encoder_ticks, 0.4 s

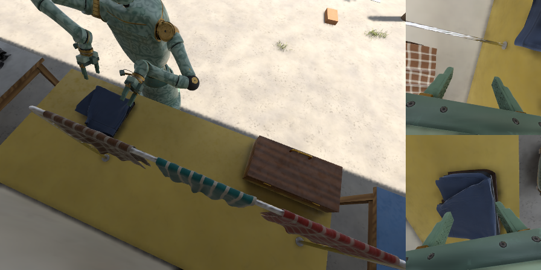R joints 144 24 -120 123 -106 73 -18, 473 -88 184, 38 1 -93, -93 -1 -38, 80. L joints 58 49 -45 137 35 -98 2, 576 223 235, 97 1 -24, -24 0 -97, 74. Torso joints 232. Base. Camera 948 755 1073, -39 -10 -92, -38 92 6
3691,2323,677,3446,837,2873,1846,80,2713,2610,1531,3604,2449,931,2070,74,232,0,0,2048

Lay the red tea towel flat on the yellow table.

3691,2323,677,3446,837,2873,1846,80,2648,2651,1503,3564,2123,1141,2096,71,232,0,0,2048
